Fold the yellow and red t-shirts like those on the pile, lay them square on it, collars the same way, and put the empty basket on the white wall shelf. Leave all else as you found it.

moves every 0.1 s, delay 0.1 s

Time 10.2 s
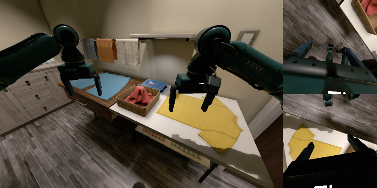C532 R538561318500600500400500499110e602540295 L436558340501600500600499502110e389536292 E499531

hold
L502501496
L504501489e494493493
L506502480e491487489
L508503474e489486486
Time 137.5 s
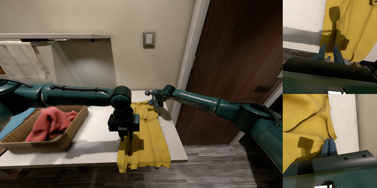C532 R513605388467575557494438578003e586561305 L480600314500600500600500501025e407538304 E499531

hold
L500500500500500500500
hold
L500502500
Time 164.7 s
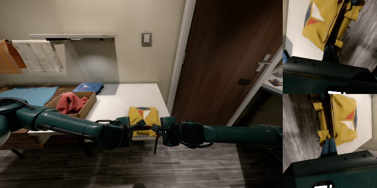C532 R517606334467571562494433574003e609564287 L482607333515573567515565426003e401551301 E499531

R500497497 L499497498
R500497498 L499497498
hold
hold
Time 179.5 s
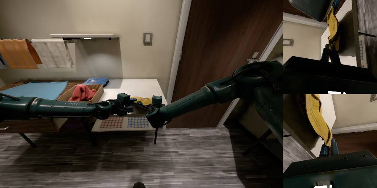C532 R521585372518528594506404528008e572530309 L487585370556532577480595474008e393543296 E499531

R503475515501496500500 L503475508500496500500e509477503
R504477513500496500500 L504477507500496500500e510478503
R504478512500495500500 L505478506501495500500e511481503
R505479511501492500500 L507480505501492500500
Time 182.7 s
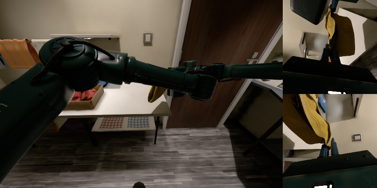C532 R541548389437525574485403520008e606516282 L522548360474528592504596472008e464517300 E499531

hold
hold
hold
Re503505500
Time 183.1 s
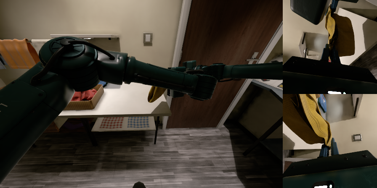C532 R541548389437525574485403520008e606516282 L522548360474528592504596472008e464517300 E499531

hold
R500501500500499500500e505508500
Re505509500
R501500500
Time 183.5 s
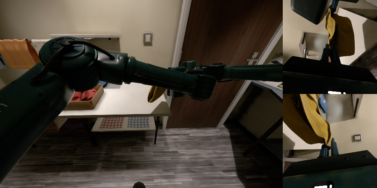C532 R541548389437525573485403520008e607518282 L522548360474528592504596472008e464517300 E499531

hold
hold
hold
hold
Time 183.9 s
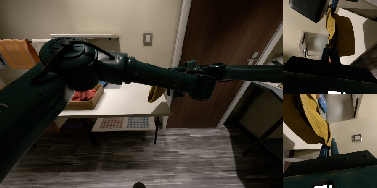C532 R541548389437525573485403520008e608519282 L522548360474528592504596472008e464517300 E499531

hold
hold
hold
Le497511506
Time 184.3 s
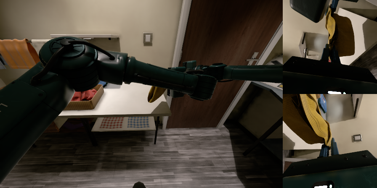C532 R541548389437525573485403520008e608519282 L522548360474528592504596472008e464517300 E499531

Le495522511
L499500501500499499500e495529513
Le496530511
Le497530509
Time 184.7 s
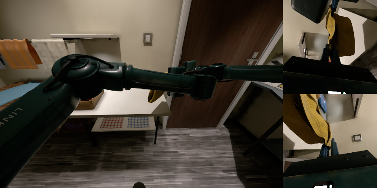C532 R541548389437525573485403520008e608519282 L522548360474529592505596471008e462524304 E499531

L499500500e498528507
Le499517504
hold
hold
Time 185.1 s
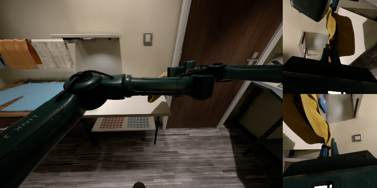C532 R541548389437525573485403520008e608519282 L522548360474529592504596472008e461535307 E499531

hold
hold
hold
B502500501
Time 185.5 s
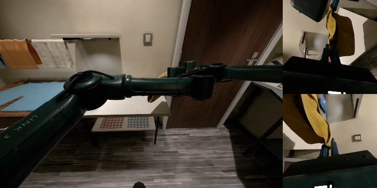C532 R541548389437525573485403520008e608519282 L522548360474528592504596472008e461535307 E499531

B507501504
B516503509
B526506515
B535508520
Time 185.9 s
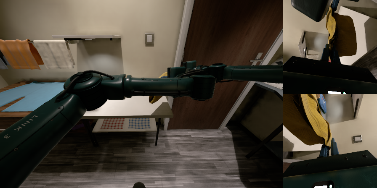C531 R541548389437524574485403520008e609519281 L522548360474528592504596472008e462535306 E499531

B543510525
B550512530
B556514534
B561515536
